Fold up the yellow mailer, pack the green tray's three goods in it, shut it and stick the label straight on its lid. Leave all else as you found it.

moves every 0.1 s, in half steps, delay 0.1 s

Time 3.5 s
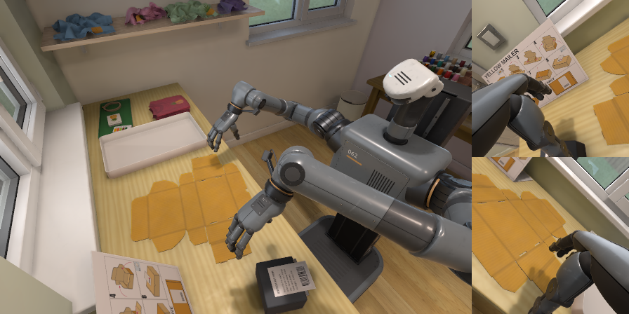C543 R484665445500600500418500442096t517487622i529606624m506607625r482607621e565666504 L505640329500600500582499557096t517513622i529394623m506393625r482393621e600603294

hold
R500496500 L500496500
R500488500e500488500 L500488500e500488500
R500478500e502476499 L500478500e500476500
R502468499e502466499 L502468499e500466500
R502458499e500460500 L502458499e500460500
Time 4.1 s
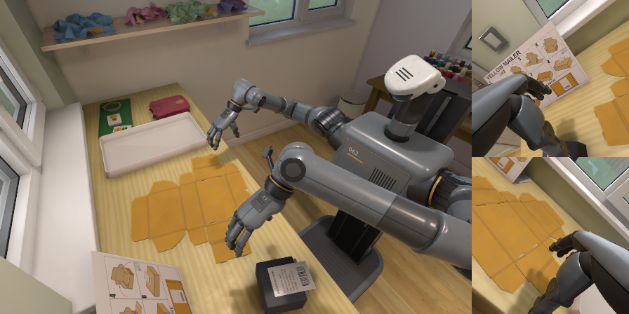C543 R484661445500600500418500442096t517487622i529606624m506607625r482607621e565663504 L504637329500600500582499557096t517513622i529394623m506393625r482393621e600600294

R500448500e496454499 L500448500e501454502
R500448500e496454499 L500446500e499454503
R500452500e498456501 L500452500e501456502
R500458500e500458500 L500460500e500458500
R500460500e502460499 L500460500e500458500
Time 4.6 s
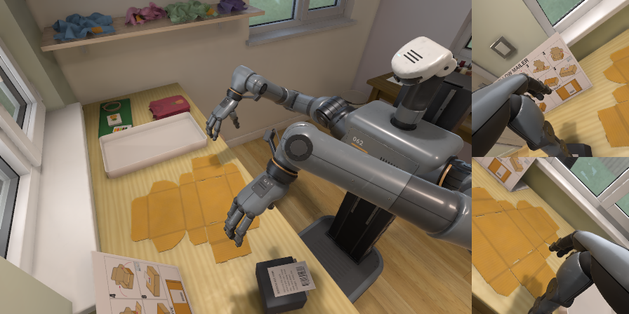C543 R484648445500600500418500442096t517487622i529606624m506607625r482607621e564651504 L504623329500600500582500557096t517513622i529394623m506393625r482393621e600588295

R500458500e500458500 L500458500e500458500
R500456500e500458500 L500456500e500458500
R500456500e500456500 L502456499e500458500
R500460500e502458499 L502460499e500460500
R500460500e502460499 L500460500e500460500
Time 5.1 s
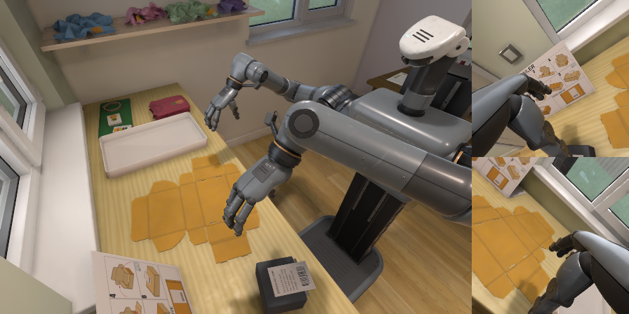C543 R484637445500600500418500442096t517487622i529606624m506607625r482607621e564640504 L505612329500600500582499557096t517513622i529394623m506393625r482393621e600577295

R500458500e500460500 L500460500e500458500
R500458500e500458500 L500460500e500458500
R502458499e500458500 L500458500e500458500
R502458499e500458500 L500456500e500458500
R500458500e500458500 L502456499e500458500
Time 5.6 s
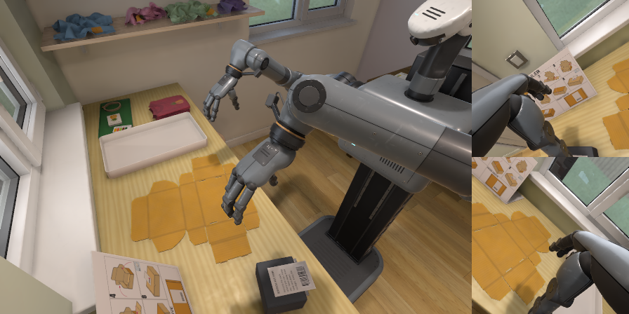C543 R484627445500600500418500442096t517487622i529606624m506607625r482607621e564629504 L504602329500600500582499557096t517513622i529394623m506393625r482393621e600566295

R500458500e500458500 L502458499e500458500
R500460500e502460499 L500462500e500460500
R500466500e504462501 L500468500e499462498
R500478500e506470500 L500478500e499470498
R500490500e504484501 L500488500e499484498
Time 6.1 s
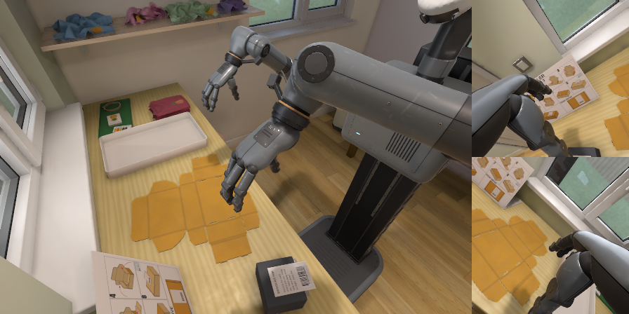C543 R484616445500600500418500442096t517487622i529606624m506607625r482607621e564618504 L505591329500600500582499557096t517513622i529394623m506393625r482393621e600555294

Le500496500
hold
R500498500
hold
hold
B498500496
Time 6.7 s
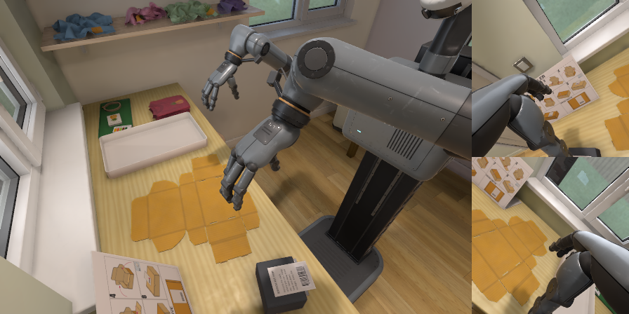C543 R484615445500600500418500442096t517487622i529606624m506607625r482607621e565616504 L504590329500600500582499557096t517513622i529394623m506393625r482393621e600553294

B492500485
B485500470
R505498507 L505496507 B478501455
R508498510 L506494511 B472502444
R507498508 L503496509 B466502436
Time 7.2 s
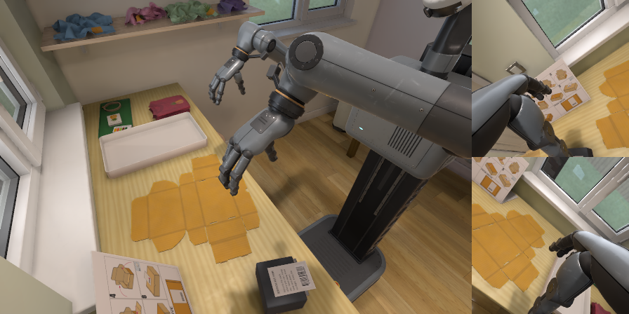C543 R492615458501600500414501448096t517487622i529606623m506607625r482607621e577616512 L504591340501600501586499550096t517513622i529394623m506393625r482393621e597553300

B463502431
L504498499 B461503427
R504496499 B461503424
R503498501 B461503426
B463503431
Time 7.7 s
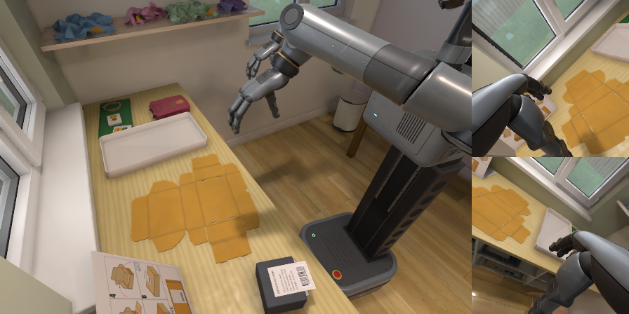C543 R525615498500600500405500470096t517487622i529606623m506607625r482607621e626616531 L509590381501600500596499529096t517513622i529394623m506393625r482393621e588553321

B466502436
R499498496 B470502445
R496498495 B476501456
B482501468
R494500496 L494502496 B489501481
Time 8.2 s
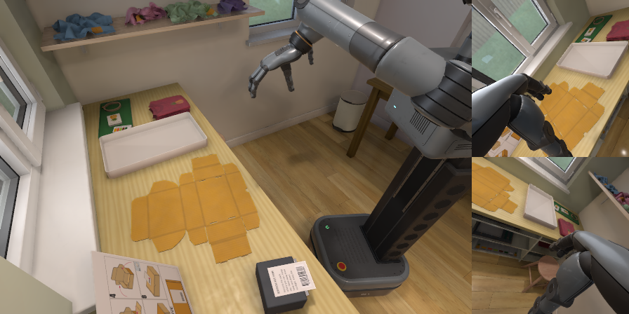C543 R571615531500600500400500495096t517487622i529606623m506607625r482607621e670616536 L525590422500600500600500503096t517513622i529394623m506393625r482393621e586553341

hold
R492500496 L494502494
hold
hold
hold
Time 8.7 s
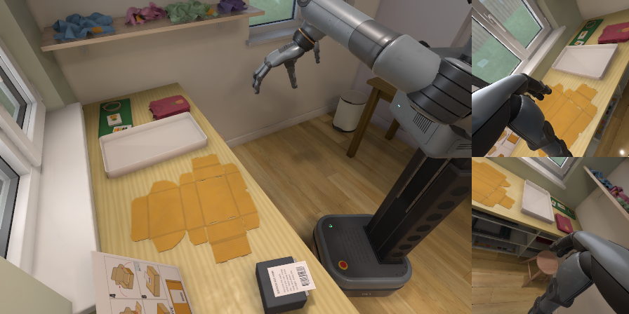C543 R576615533500600500400500498096t517487622i529606623m506607625r482607621e676616536 L527590425501600500600499500096t517513622i529394623m506393625r482393621e587553343

R504500501 L505498502
hold
hold
hold
hold
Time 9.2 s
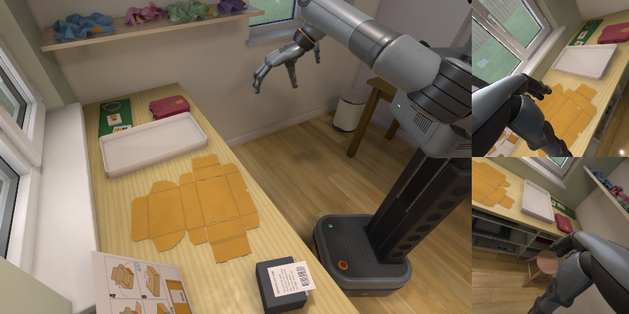C543 R577615533500600500400500499096t517487622i529606623m506607625r482607621e677616536 L527590426500600500600500500096t517513622i529394623m506393625r482393621e587553343

B501500501
B508500505
B519500511
B532500517
B543501520
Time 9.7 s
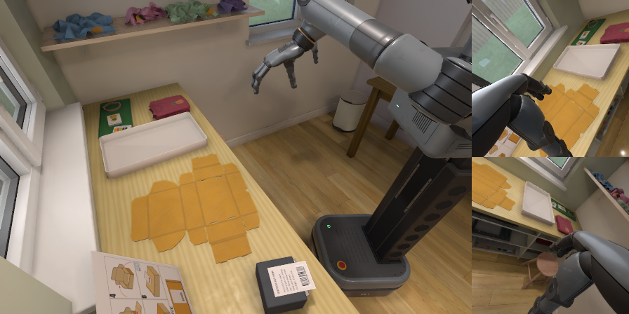C543 R572614532499600500400499497096t517487622i529606623m506607625r482607621e671616536 L525589423500600500600500502096t517513622i529394623m506393625r482393621e585553342

B552501524
R493502498 B558501529
L499500498 B563501531
B565502535
B566502536
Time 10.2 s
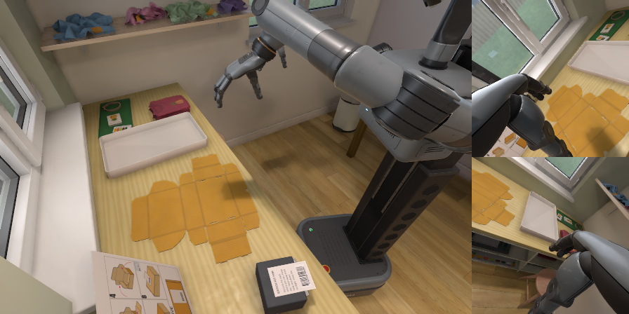C543 R532615519500600500401500487096t517487622i529606623m506607625r482607621e630616534 L496590406500600500599500512096t517513622i529394623m506393625r482393621e564553331

B563502535
B558501531
B550501527
B541501522
B531500518
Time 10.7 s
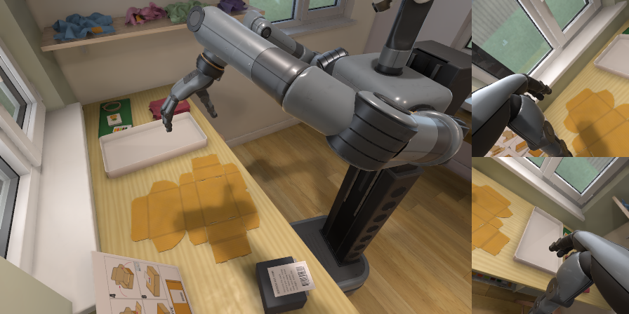C543 R490615500501600500403501475096t517487622i529606623m506607625r482607621e584616526 L467591384501600500597499523096t517513622i529394623m506393625r482393621e543553317

B519500510
hold
hold
hold
R505498502
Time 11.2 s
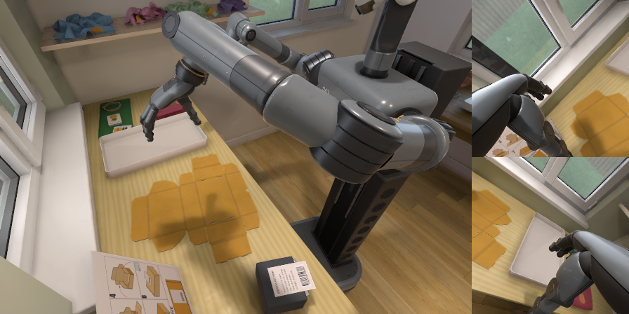C543 R476615492501600500404500472096t517487622i529606623m506607625r482607621e571616523 L457590375501600500596499527096t517513622i529394623m506393625r482393621e537553312

hold
hold
hold
hold
hold
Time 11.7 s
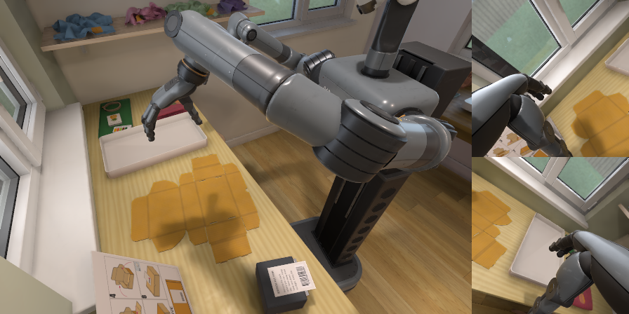C543 R476615492500600500404500471096t517487622i529606623m506607625r482607621e571616523 L458590375501600500596499527096t517513622i529394623m506393625r482393621e538553312

hold
hold
L499504503502502499500
L501512510506504498500
L507522521509508495500
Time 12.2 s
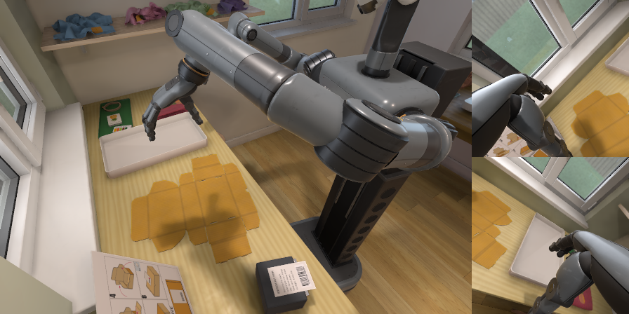C543 R476615492500600500404500471096t517487622i529606623m506607625r482607621e571616523 L458590375501600501596499527096t517513622i529394623m506393625r482393621e538553312

L509534531513512493500e495514498
L510544541518516491500e496516495
L516550550526518489500e493524492
L521554560531518487500e492534488
L529558568537520485500e492538488
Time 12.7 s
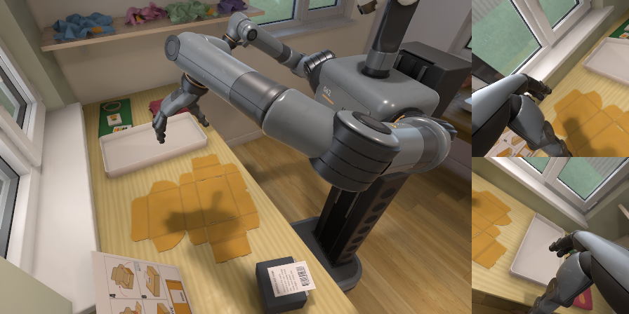C543 R476615492500600500404500471096t517487622i529606623m506607625r482607621e571616523 L461600385509599515598489515096t517513622i529394623m506393625r482393621e536558311

L535558575545520484500e492542488
L537552580551516482500e493548486
L540542583557512482500e493556486
L540534581561506480500e498558482
L535524575565498479500e497562486
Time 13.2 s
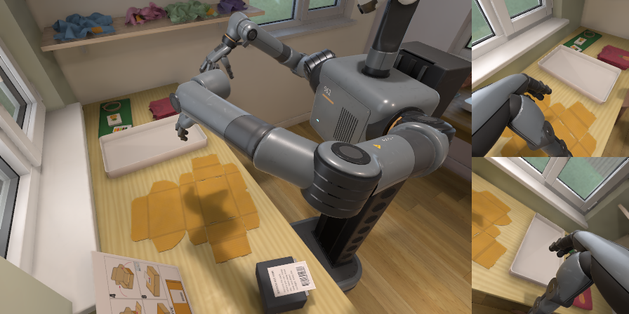C543 R476615492500600500404500471096t517487622i529606623m506607625r482607621e571616523 L470612405526585546596474493096t517513622i529394623m506393625r482393621e534569308

L525514565568490476500e501566485
L511506554573478472500e505570485
Re500500500 L491490541575462461500e507568485
L473466525577450441500e506556492
L457454509576442420500e506536494
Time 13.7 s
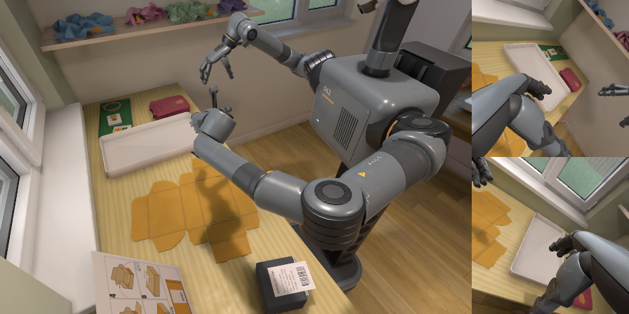C543 R476615492500600500404500471096t517487622i529606623m506607625r482607621e571616523 L476615424532535588591462483096t517513622i529394623m506393625r482393621e534586304

L442458493575440406500e505524496
L433466479573442400500
L430468472572446394500
L435464472571452390500
L443468478572460392500
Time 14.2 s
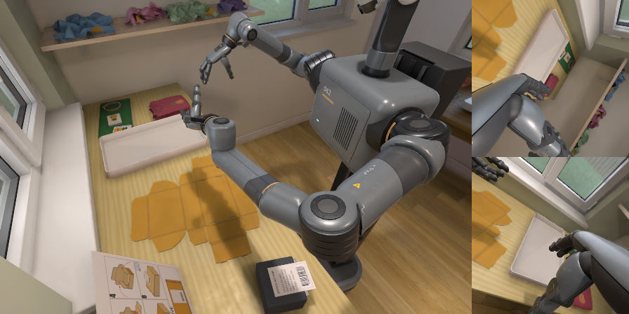C543 R476615492500600500404500471096t517487622i529606623m506607625r482607621e571616523 L457601422468461586538411475096t517513622i529394623m506393625r482393621e535592304

L453478481571462394500
L464492483568464393500
L477502489567466396500e493472509
L489512493563466397500e494474508
Re500500500 L499520496559466398500e494478508
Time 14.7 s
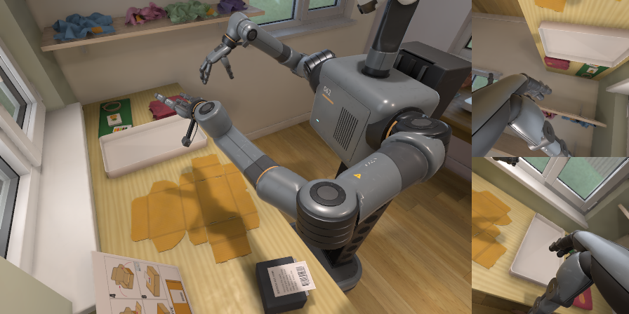C543 R476615492500600500404500471096t517487622i529606623m506607625r482607621e571616523 L444597416414479546478435428096t517513622i529394623m506393625r482393621e533586306

L499536490554462400500e496488506
L488562466545454405500e499502503
Re498500501 L480592439532450412500e501518497
L483614423520450419500e502528495
L499614426513454423500e506534494
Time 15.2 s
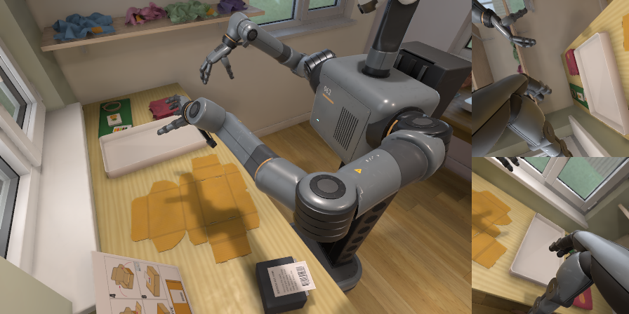C543 R476615492500600500404500471096t517487622i529606623m506607625r482607621e571616523 L442614407417554512489505401096t517513622i529394623m506393625r482393621e532585307

L518608436511460428500e506534494
L529594449511466435500e503526497
L537584459508470440500e505522496
L538566470507476447500e504522499
L541556477505480454500
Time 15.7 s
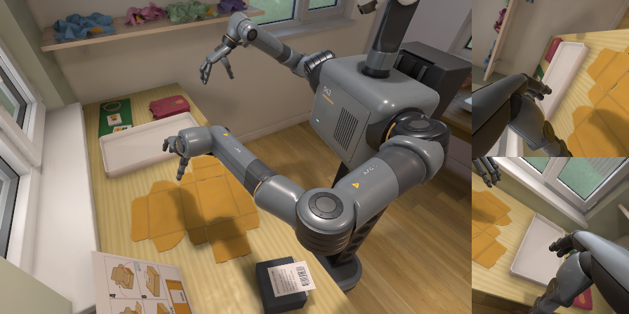C543 R476615492500600500404500471096t517487622i529606623m506607625r482607621e571616523 L447641392460592499527510404096t517513622i529394623m506393625r482393621e534593306

L536542483504484463500
L529530487504488471500
L521520493503492480500
L513512495502496487500
hold
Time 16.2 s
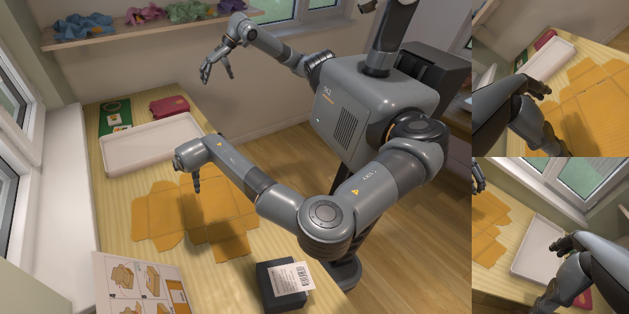C543 R476615492500600500404500471096t517487622i529606623m506607625r482607621e571615523 L458654387496600500544502410096t517513622i529394623m506393625r482393621e535597305

hold
L500500500
Rm500497500
Rm500480498r501487502
Rm500453484r503461495
Ri500499500m500444461r505440469
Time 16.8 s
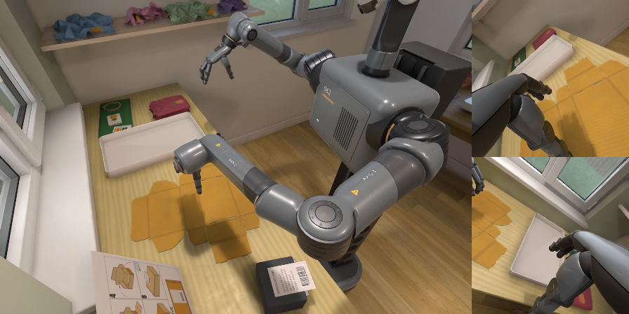C543 R476615492500600500404500471096t517487622i529606623m506601624r482604622e571615523 L459655387500600500545500411096t517513622i529394623m506393625r482393621e535597305

Rm500460455r504449451
Rm500484468r501475455
Rr500494475
Rm500500496r500500491
Rr500500496
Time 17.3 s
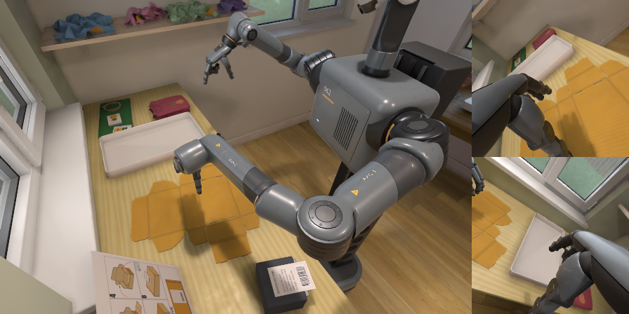C543 R476615492500600500404500471071t517487622i529605624m506544577r487540571e571615523 L459655387500600500545500411096t517513622i529394623m506393625r482393621e535597305

Lm500503500
Lm500519498r501513502
Lm500547484r504545493
Li500501500m500556461r505560469
Lm500540455r503548451
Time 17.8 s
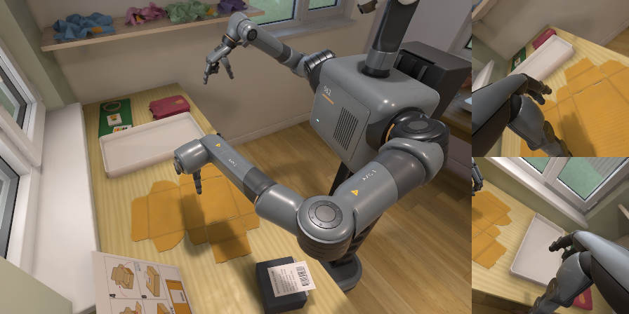C543 R476615492500600500404500471071t517487622i529605624m506544575r487540567e571615523 L459655387500600500545500411091t517513622i529394623m506417621r484411622e535597305

Lm500516468r501522455
hold
Lm500501496
R499500498t500501500i500497501 Lr500500497
R482526474500498500500t500506502i499488502 L491528505499504498500m500500499
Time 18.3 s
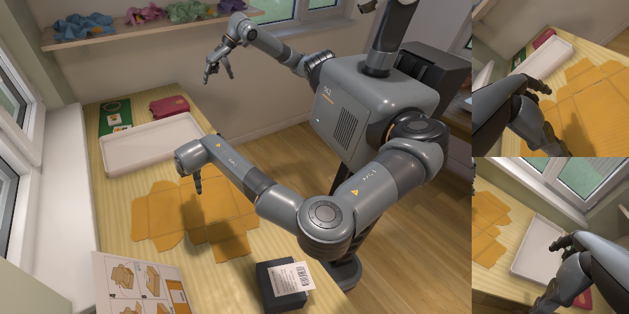C543 R476615492500600500404500471071t517487622i529605624m506544575r487540567e571615523 L459655387500600500545500411071t517513622i529395624m506456576r487460569e535597305

R458560443499494503500t500512502i498484499 L476568511499508498500
R441582423499494504500t500514501i499487497 L467596514501512497500
R436588417499494504500t500510499i499490490 L463600515502514499500
R447588417499492504500t500508495i499489486 L466598517500512500500
R460584419498492507500t500511487i499489488 L467594516499512503500
